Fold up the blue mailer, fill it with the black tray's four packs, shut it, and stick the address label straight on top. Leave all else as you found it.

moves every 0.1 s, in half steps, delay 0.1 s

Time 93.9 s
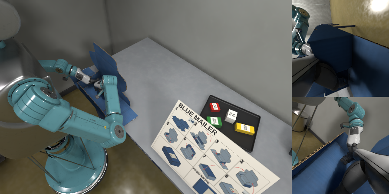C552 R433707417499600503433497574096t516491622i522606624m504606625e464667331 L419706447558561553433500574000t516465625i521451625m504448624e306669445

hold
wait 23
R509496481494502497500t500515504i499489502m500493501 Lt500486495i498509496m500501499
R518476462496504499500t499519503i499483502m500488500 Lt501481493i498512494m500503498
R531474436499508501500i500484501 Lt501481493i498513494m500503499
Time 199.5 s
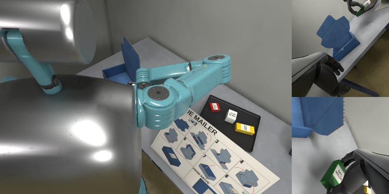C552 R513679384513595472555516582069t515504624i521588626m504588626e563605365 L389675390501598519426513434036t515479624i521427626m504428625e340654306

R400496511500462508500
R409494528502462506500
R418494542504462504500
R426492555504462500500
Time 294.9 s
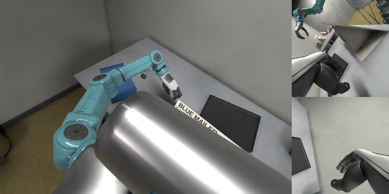C552 R644623316535591524515469594031t515524624i521569625m504569625e627605212 L535677393523597507433511573030t515476624i521431626m504430625e457629364

R547552469522514498500
R556568461526518497500
R553568464526516497500
R548572468529516497500
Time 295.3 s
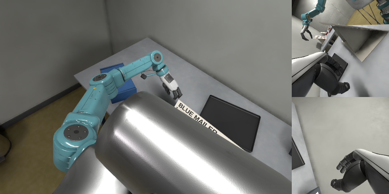C552 R653633310539586533524456587031t515524624i521569625m504569625e625609203 L535676392523597507433511573030t515476624i521431626m504430625e457629364

R547576472529518497500
R544578474526516497500
R541580477526516497500
R537582479527518495500
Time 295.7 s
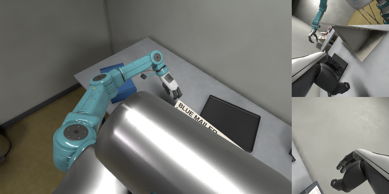C552 R663649305545578544532440573031t515524624i521569625m504569625e622614195 L535677393523597507433511573030t515476624i521431626m504430625e457629364

R533584483529518497500
R529586489529518497500e488566517
R526588491527518495500e485574526
R523590494527516495500e480582532
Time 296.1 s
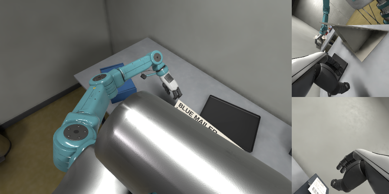C552 R670667302553567552539426555031t515524624i521569625m504569625e620626196 L535676393523597507433511573030t515476624i521431626m504430625e457629364

R519586495526516497500e475580536
R512552498517510496500
R503518500
hold
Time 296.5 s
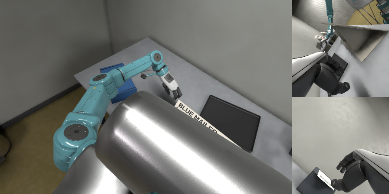C552 R674680301559557557541418540031t515524624i521569625m504569625e616640203 L535677393523597507433511573030t515476624i521431626m504430625e457629364

hold
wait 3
R500498500
hold
hold
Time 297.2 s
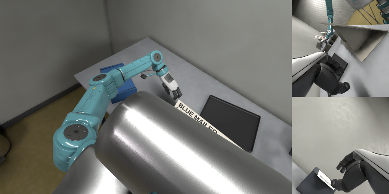C552 R674680301559557557541418540031t515524624i521569625m504569625e616641203 L535677393523597507433511573030t515476624i521431626m504430625e457629364

hold
R509538511
R519570523500502500500
R528562534
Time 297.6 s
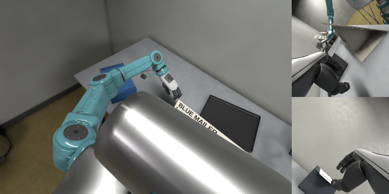C552 R675685303559557557541418540031t515524624i521569625m504569625e615642204 L535676392523597507433511573030t515476624i521431626m504430625e457629364

R536530537
R535508533
R530500527
R518498516
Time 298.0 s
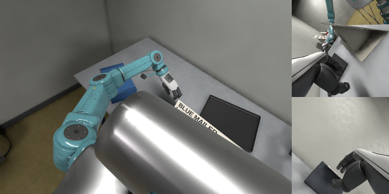C552 R682691310560557556541418539031t515524624i521569625m504569625e613649217 L535677393523597507433511573030t515476624i521431626m504430625e457629364

hold
hold
Rt500503500i500497500m500498500
Rt500505500i500495500m500495500
Rt500505500i500495500
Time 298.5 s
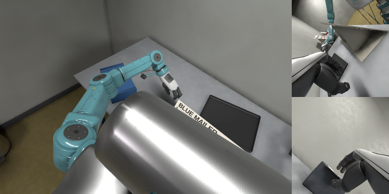C552 R684691311560557556541418539030t515524624i521569625m504569625e613649221 L535677393523597507433511573030t515476624i521431626m504430625e457629364

Rt500505500i500495500m500495500
Rt500504500i500495500m500495500
Rt500504500i500494500m500495500
Rt499504500i500494500m500495500
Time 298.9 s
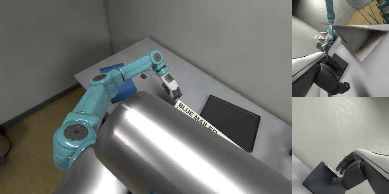C552 R684691311560557556541418539017t516530624i521562626m504563625e613649221 L535677393523597507433511573030t515476624i521431626m504430625e457629364

Rt499504500i500494500m500495500
Rt500504500i500494500m500495500
Rt500505500i500494500m500495500
Rt500505500i500498499m500495500
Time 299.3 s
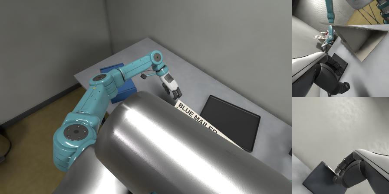C552 R684691311560557556541418539006t515535624i521556626m504557625e613649221 L535677393523597507433511573030t515476624i521431626m504430625e457629364

Rt500501500i500497499m500499500
Rt501510496i499491496m500497498
Rt502519492i499485494m501494496
R500500500t503525489i498481492m501491495
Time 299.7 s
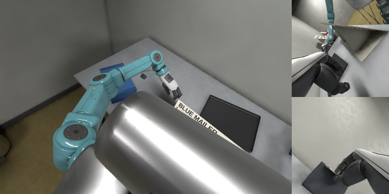C552 R684691311560557556541418539003t515537625i521554626m504555626e613649220 L535677393523597507433511573030t515476624i521431626m504430625e457629364

R501494502t502521491i498481492
R501486504
R502478506
R504474507
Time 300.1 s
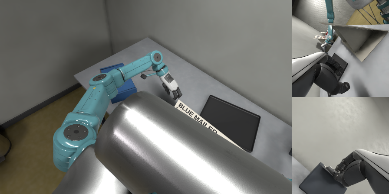C552 R684689311560557556541418539000t516541623i523551626m505552624e614648220 L535677393523597507433511573030t515476624i521431626m504430625e457629364

R506466508
R510460509
R513456510
R512454508e515476496
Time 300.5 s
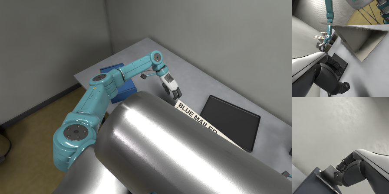C552 R685682313560557556542418539000t516541623i523550625m505552624e615646219 L535677393523597507433511573030t515476624i521431626m504430625e457629364

R507448505
R500440500
R493432495
R490432491
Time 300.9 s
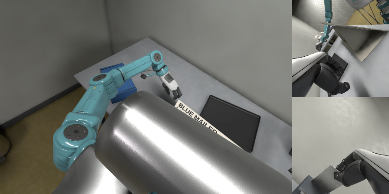C552 R687671314560557556542418539000t516542623i523550625m505553624e618641216 L535677393523597507433511573030t515476624i521431626m504430625e457629364

R492456494
R497484497
hold
hold
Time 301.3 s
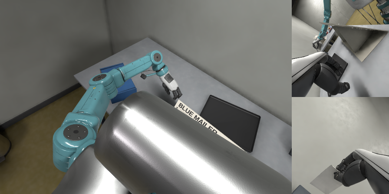C552 R685662313560557556541418539000t516542623i523550625m505553624e620636211 L535677393523597507433511573030t515476624i521431626m504430625e457629364

hold
R479466515500494500500t503519491m500493496
R457434530500488500500
R439428540500482500500e515462493
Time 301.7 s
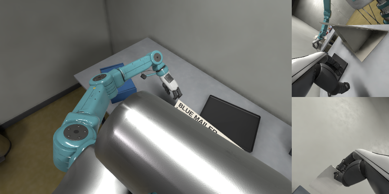C552 R684659314559557557541418540000t516542623i523550625m505553624e620635211 L535677393523597507433511573030t515476624i521431626m504430625e457629364

R430440547498480501500
R426448551498478501500
R423450551500476500500
R419452546500476500500
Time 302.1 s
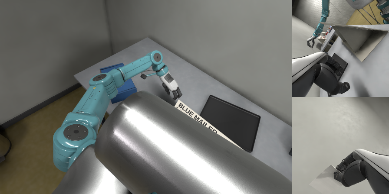C552 R670646324551558564536418546000t516542623i523550625m505553624e623629211 L535677393523597507433511573030t515476624i521431626m504430625e457629364

R418452545501476502500
R418454542501476502500e508478516
R418454542500476500500
R417452538500476500500t503518492i496483491
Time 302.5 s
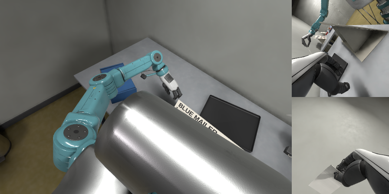C552 R652636334538558572528418551000t516542623i523550625m505553624e624626214 L535677393523597507433511573030t515476624i521431626m504430625e457629364

R416452536500474500500
R416452536500474500500
R422456534498476501500
R450474521498484501500
